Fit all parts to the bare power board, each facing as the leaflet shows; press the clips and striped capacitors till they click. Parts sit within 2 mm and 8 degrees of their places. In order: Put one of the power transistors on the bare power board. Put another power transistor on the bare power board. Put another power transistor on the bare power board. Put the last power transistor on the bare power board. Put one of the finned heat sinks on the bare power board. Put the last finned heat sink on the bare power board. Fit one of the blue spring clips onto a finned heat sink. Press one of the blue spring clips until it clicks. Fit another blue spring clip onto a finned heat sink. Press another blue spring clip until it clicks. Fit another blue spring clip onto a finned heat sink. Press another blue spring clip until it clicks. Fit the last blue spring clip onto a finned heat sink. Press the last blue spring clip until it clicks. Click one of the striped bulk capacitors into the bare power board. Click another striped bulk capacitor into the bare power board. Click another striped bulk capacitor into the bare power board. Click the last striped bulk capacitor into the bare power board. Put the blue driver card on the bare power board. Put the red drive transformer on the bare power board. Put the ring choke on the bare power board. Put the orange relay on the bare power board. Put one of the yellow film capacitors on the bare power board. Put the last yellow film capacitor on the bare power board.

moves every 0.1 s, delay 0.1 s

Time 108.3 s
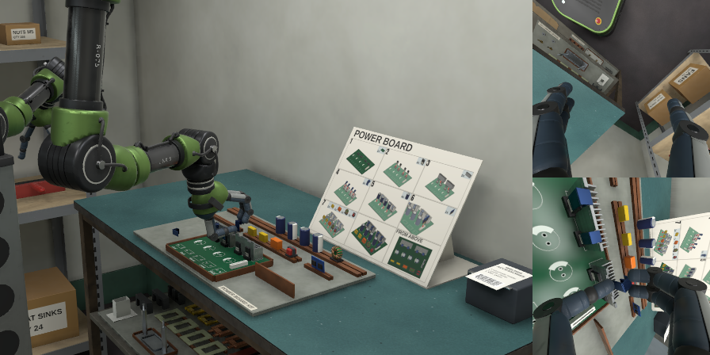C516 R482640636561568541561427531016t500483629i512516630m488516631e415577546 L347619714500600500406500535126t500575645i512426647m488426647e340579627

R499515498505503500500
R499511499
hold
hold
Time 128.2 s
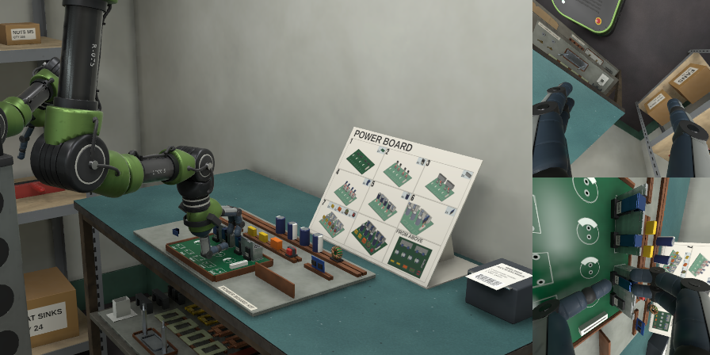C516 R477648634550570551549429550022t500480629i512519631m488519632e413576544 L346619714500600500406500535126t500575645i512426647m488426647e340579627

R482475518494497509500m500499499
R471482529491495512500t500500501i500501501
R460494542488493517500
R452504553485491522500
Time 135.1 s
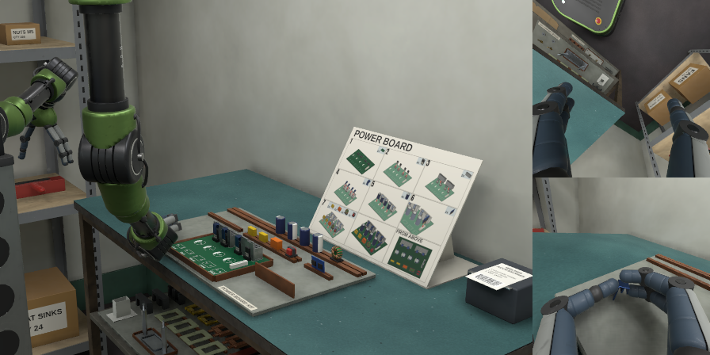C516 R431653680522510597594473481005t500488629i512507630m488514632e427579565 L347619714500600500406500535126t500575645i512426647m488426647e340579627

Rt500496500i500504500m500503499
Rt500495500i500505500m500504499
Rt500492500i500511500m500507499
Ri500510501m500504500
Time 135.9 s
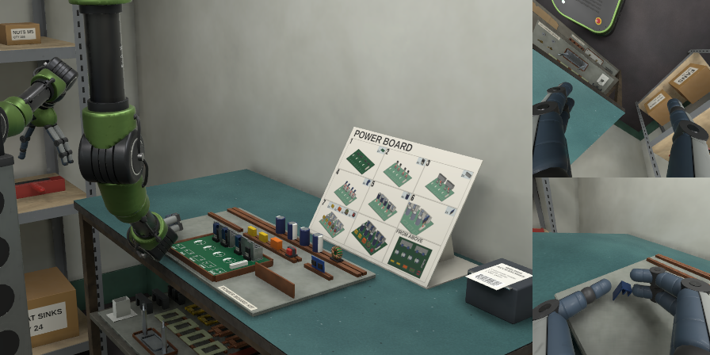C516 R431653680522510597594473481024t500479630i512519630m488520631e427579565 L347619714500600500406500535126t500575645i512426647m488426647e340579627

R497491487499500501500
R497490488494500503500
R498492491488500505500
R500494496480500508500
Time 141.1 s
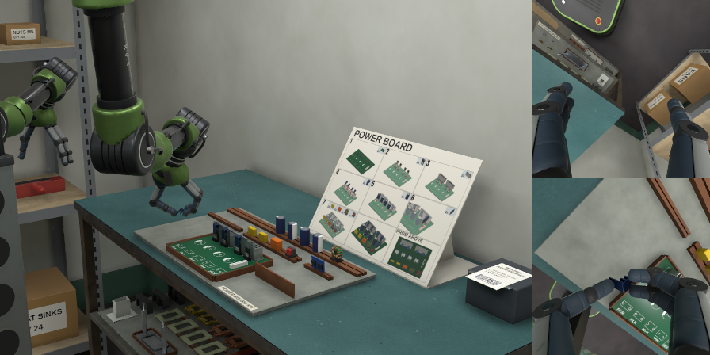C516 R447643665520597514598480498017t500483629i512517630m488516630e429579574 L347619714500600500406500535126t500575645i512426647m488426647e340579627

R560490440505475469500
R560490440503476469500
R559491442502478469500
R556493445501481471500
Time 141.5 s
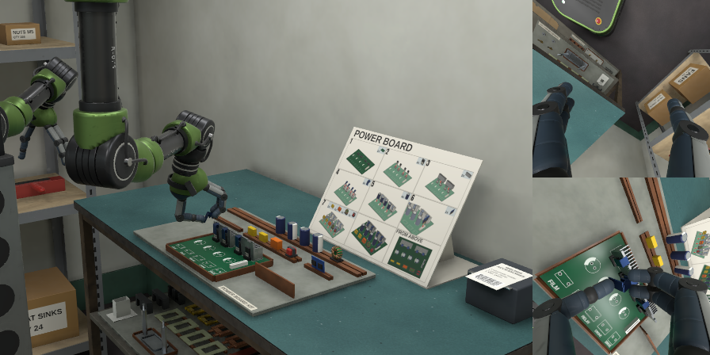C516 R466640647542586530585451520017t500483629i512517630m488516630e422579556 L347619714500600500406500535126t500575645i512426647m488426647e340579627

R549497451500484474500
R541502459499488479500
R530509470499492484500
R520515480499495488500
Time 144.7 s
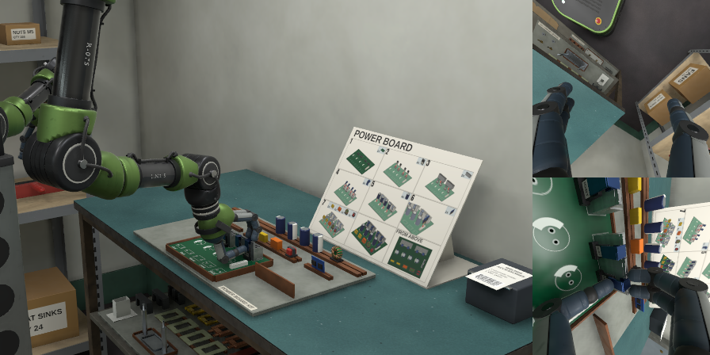C516 R488648627565562544551422535018t500482629i512517630m488517631e410575544 L347619714500600500406500535126t500575645i512426647m488426647e340579627

hold
Rt500500499
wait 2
R497497497500501501500
R494494495499503502500
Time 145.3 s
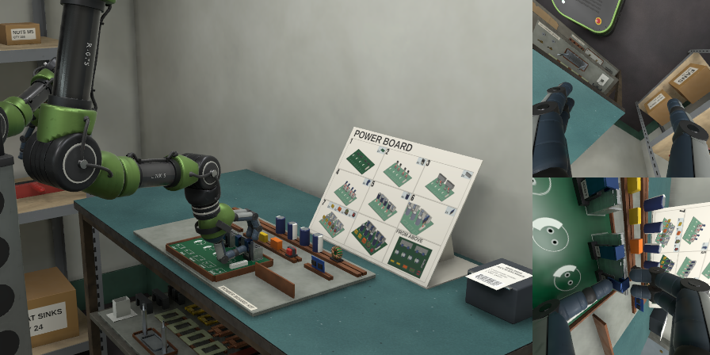C516 R488648627565562544551422535020t500481628i512518630m488518631e410575544 L347619714500600500406500535126t500575645i512426647m488426647e340579627

R493494494498506503500t500500501
R493495494497509505500m500501500
R495497494497511506500i500501500
R497498494497511506500
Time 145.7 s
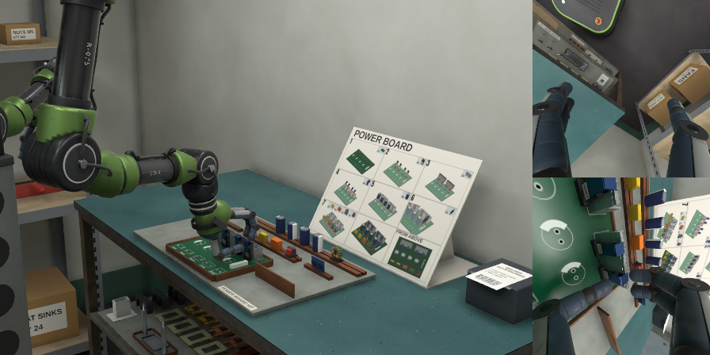C516 R486646626565565538557424533021t500481629i512518630m488519631e410575543 L347619714500600500406500535126t500575645i512426647m488426647e340579627

R499500493497510505500t500499500
R499501493497508504500
R499501494
hold
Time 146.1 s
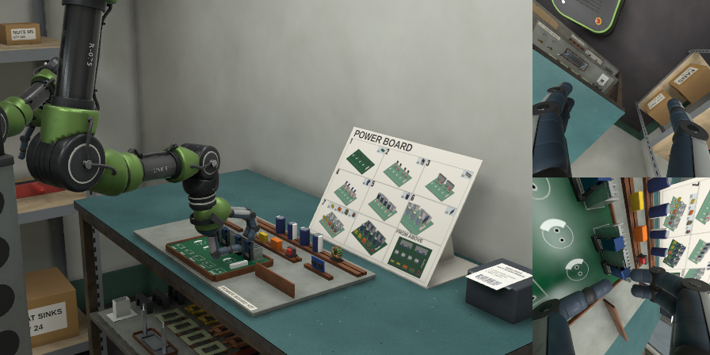C516 R486646624565570529564429529022t500480629i512519630m488519631e411576544 L347619714500600500406500535126t500575645i512426647m488426647e340579627

hold
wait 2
R500501499
R500503499
R500505499
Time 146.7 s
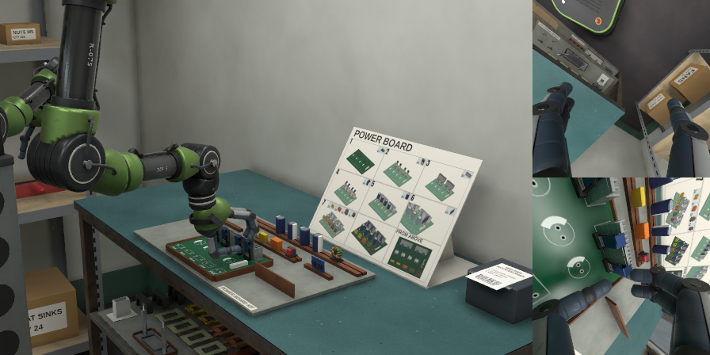C516 R486646623565571528565429528022t500480629i512519630m488519631e411576544 L347619714500600500406500535126t500575645i512426647m488426647e340579627

R500506499
R500506499
R500506499
R500507499i500500501
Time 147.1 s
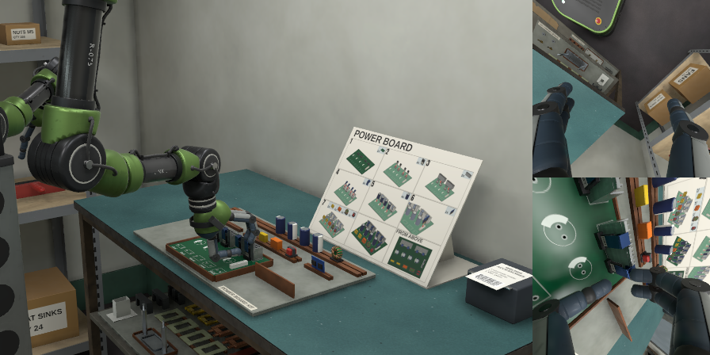C516 R486648623565571528565429528022t500480629i512519630m488519631e412576545 L347619714500600500406500535126t500575645i512426647m488426647e340579627

R500508499i500499501
R500509499500500501500
R500511499i500497502
R501511499
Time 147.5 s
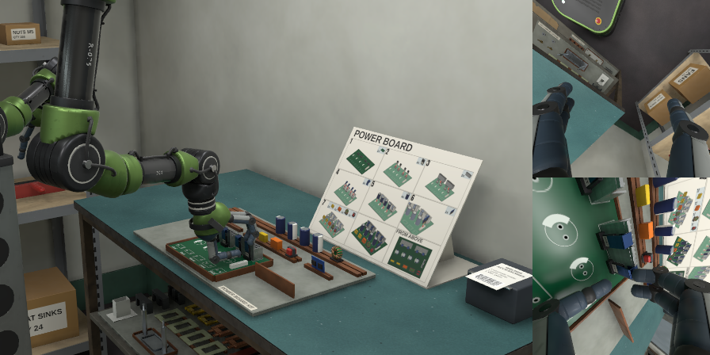C516 R486649623565570529564429528024t500480629i512522629m488519631e411576545 L346619714500600500406500535126t500575645i512426647m488426647e340579627

Ri500494503
Ri500493503
Ri500492503
Ri500491503
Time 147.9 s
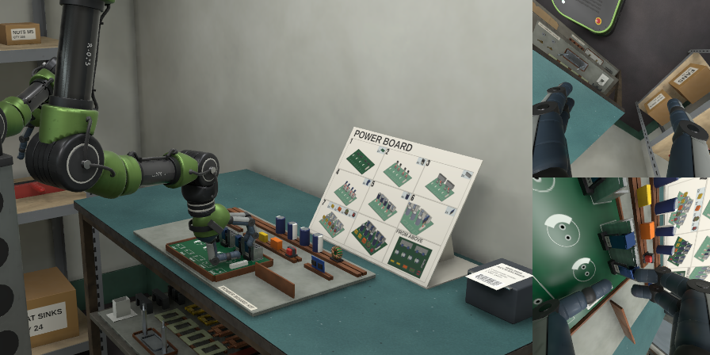C516 R486650623565570529564428527025t500480629i512524629m488519631e411576544 L346619714500600500406500535126t500575645i512426647m488426647e340579627

Ri500490504
Ri500489504
R501505499i500488503
R501500499i500488503
R500492499i500487502
R500485499
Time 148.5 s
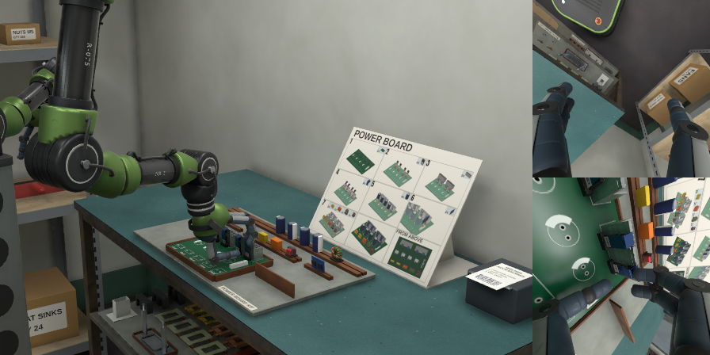C516 R485649623565570530564428527024t500480629i512522632m488519631e411576544 L346619714500600500406500535126t500575645i512426647m488426647e340579627

R500477498i500490499
R500471499
R499470499i500504498
R499475499i500507498
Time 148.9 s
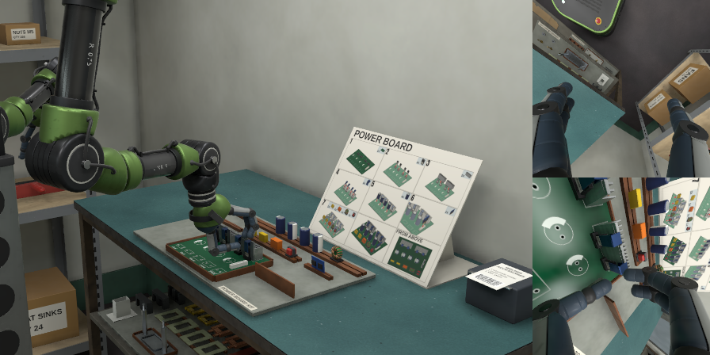C516 R486643623564571528565430528018t500480629i512511632m488519631e411576543 L347619714500600500406500535126t500575645i512426647m488426647e340579627

R499483499i500508499
hold
R500496499
hold
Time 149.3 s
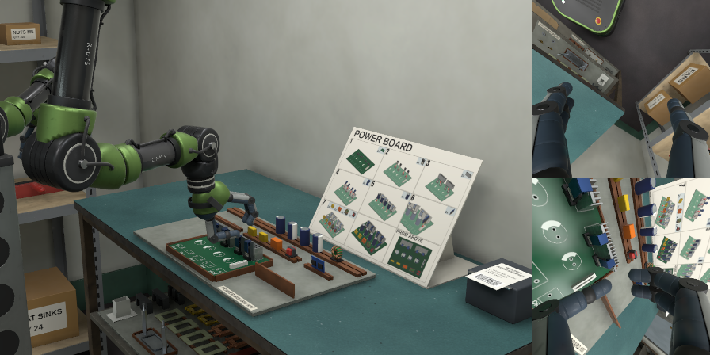C516 R485637622565571528565430528022t500480629i512518631m488519631e410575543 L347619714500600500406500535126t500575645i512426647m488426647e340579627

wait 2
Rt500498503i500502502m500502502
Rt500486512i500513511m500513511
Rt500466518i500534517m500533517
Rt500454514i500543514m500543514
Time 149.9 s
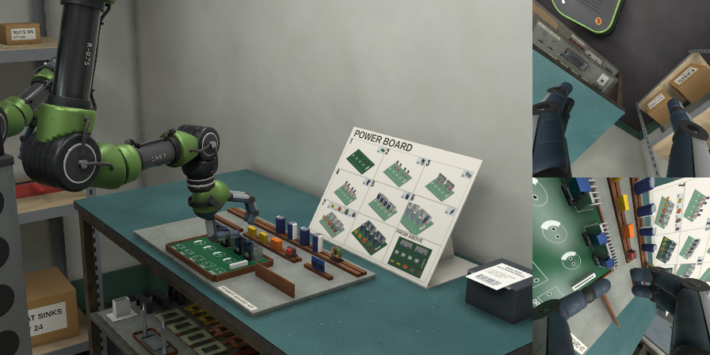C516 R485636622565571528565430528029t500476633i512522634m488522634e410575543 L347619714500600500406500535126t500575645i512426647m488426647e340579627

Rt500460505i500538506m500538506
Rt500477499
Rt500490498i500513498m500513498
Rt500496499
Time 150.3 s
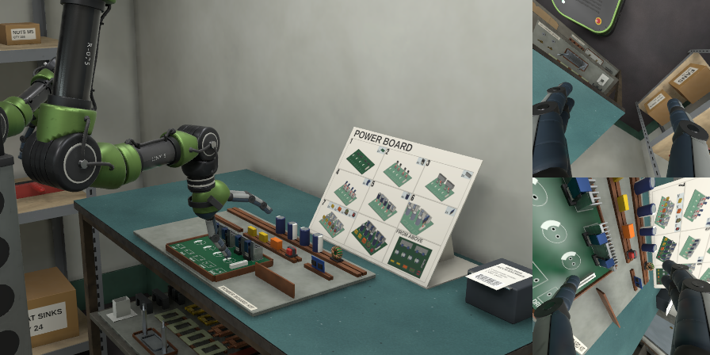C516 R485636622565571528565430528121t500429647i512567648m488567648e410575542 L347619714500600500406500535126t500575645i512426647m488426647e340579627

hold
R500497500501502501500t500504500i500497500m500496500
R501493501504505504500i500496500
R505489504507510508500t500509500i500492500m500493500
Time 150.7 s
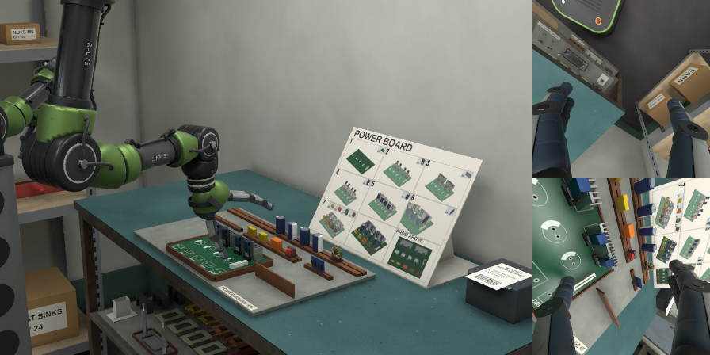C516 R485636622564571528565430528126t500426646i512572647m488572647e410575543 L347619714500600500406500535126t500575645i512426647m488426647e340579627

R511487509511516513500t500503501i500498500m500498500
R517488514514523517500t500501499i500499499m500499499
R523491517517529520500t500508499i500493499m500491499
R525494519518533522500t500510499i500490499m500489499
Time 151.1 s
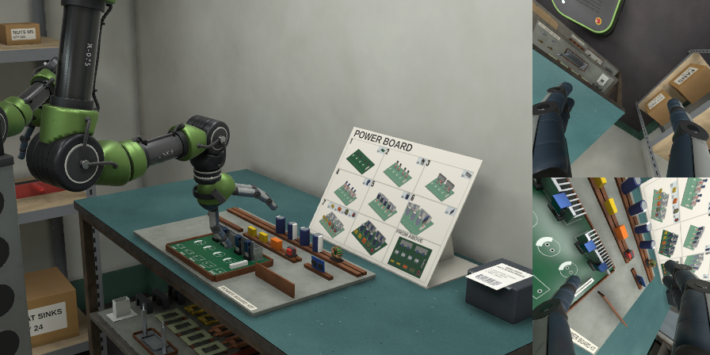C516 R488633625560576526576436511117t500432646i512567647m488566647e411576547 L347619714500600500406500535126t500575645i512426647m488426647e340579627

R526496520518535523500t500511500i500489500m500488500
R526498520517537523500t500512500i500488500m500487500
R525500519516538523500t500512500i500488500m500494500
R525501519515539522500t500512500i500488500m500489500
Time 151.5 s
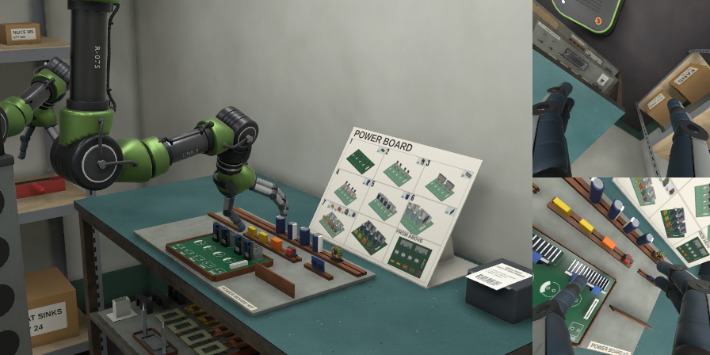C516 R496632631549584521585458470092t500444646i512555647m488553646e418579558 L347619714500600500406500535126t500575645i512426647m488426647e340579627

R524501519513540522500t500510500i500490500m500495500
R524501519512541521500t500512500i500488500m500488500
R524501518510542520500t500502500i500499500m500498500
R524502519508543519500t500505500i500496500m500495500
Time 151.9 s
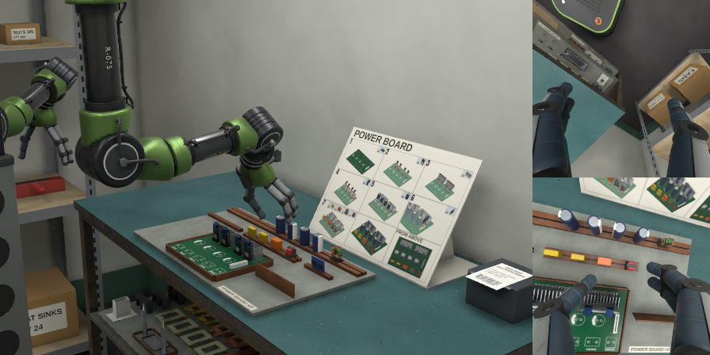C516 R503633637536592515570484431067t500458646i512541647m488543646e426579565 L347619714500600500406500535126t500575645i512426647m488426647e340579627

R524502519507544519500t500505500i500494500m500494500
R524503519505544518500t500512500i500488500m500488500
R524504519504544517500t500512500i500488500m500488500
R524506520502543515500t500511500i500489500m500488500
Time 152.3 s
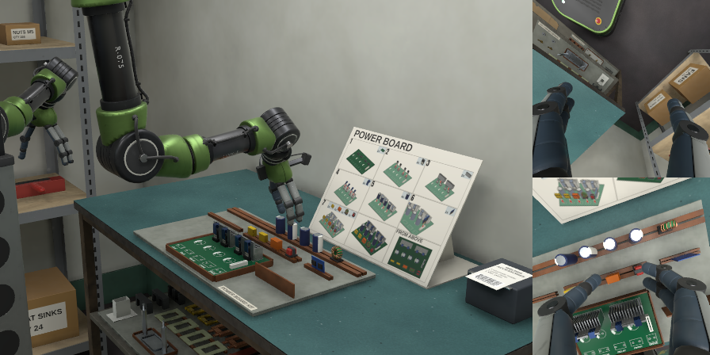C516 R511634643521597509532502405053t500465646i512534647m488536646e435579571 L347619714500600500406500535126t500575645i512426647m488426647e340579627

R524508520501542514500t500506500i500495500m500495500
R521509518499538512500t500503500i500496500m500495500
R518511515499533510500t500503499m500498499
R512512510498525507500t500506498i500495499m500496499
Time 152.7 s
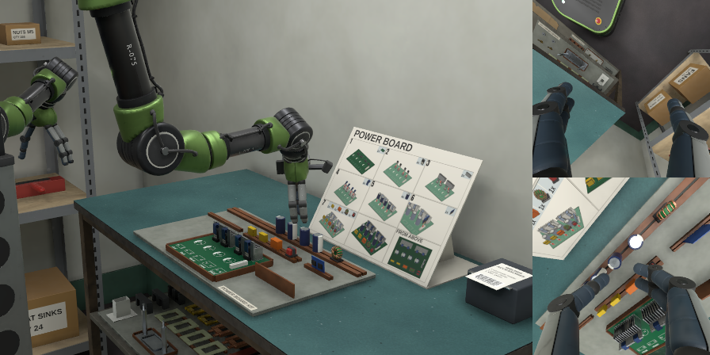C516 R518637649507600503486504401033t500475646i512525647m488526646e443577578 L347619714500600500406500535126t500575645i512426647m488426647e340579627

R507513505499517505500t500501500i500499500m500498500
R502511502t500499501
R500507500500504501500t500497501
hold
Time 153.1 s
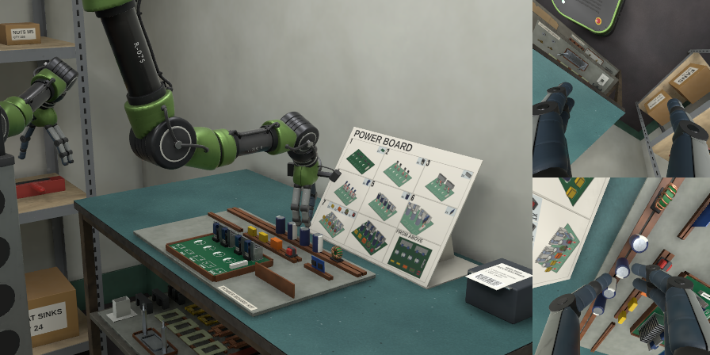C516 R521641652500600500464500407028t500478645i512522647m488523646e447576582 L347619714500600500406500535126t500575645i512426647m488426647e340579626

hold
hold
R499504499500499500500
R499509499
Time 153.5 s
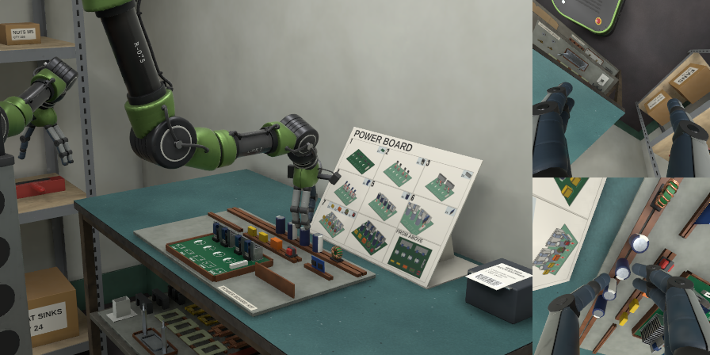C516 R521642652500600500463500407030t500476646i512523647m488523646e447576582 L347619714500600500406500535126t500575645i512426647m488426647e340579626

R498512499500498500500
R498513499500497500500
R498512499
R499511499
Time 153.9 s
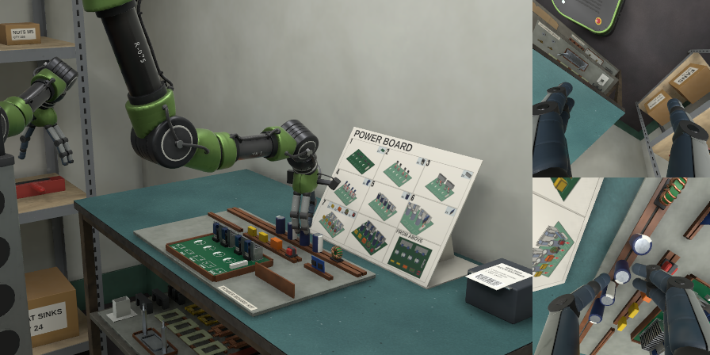C516 R521645652500600500465500406030t500476646i512523647m488523646e448575582 L347619714500600500406500535126t500575645i512426647m488426647e340579626

hold
hold
hold
Rt500504500i500496500m500496500
